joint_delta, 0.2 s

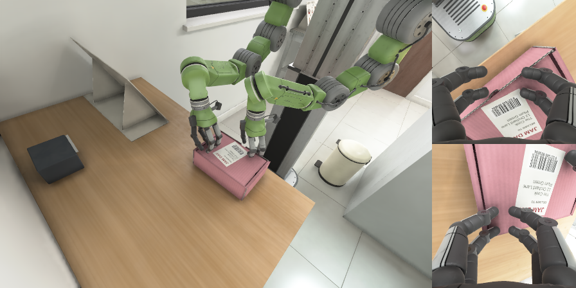R joints -3 14 38 55 152 132 50, 578 -87 99, 1 33 -94, -2 94 33, 14, tips 19 -15 146, 18 15 147, -18 15 147, -18 -15 147. L joints -29 -6 57 55 114 148 19, 447 20 76, -6 14 -99, 62 78 8, 46, tips 18 31 131, 18 -31 131, -18 -31 131, -18 33 131. Torso joints 733. Base. Camera 963 218 619, -57 -40 -72, -66 74 11

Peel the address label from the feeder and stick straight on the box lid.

R500505483493517484508505t500495503i500501500m500500500r500495502 L495517490488508498496499t500500500i500500500m500501500r500487497 T499 B500500500
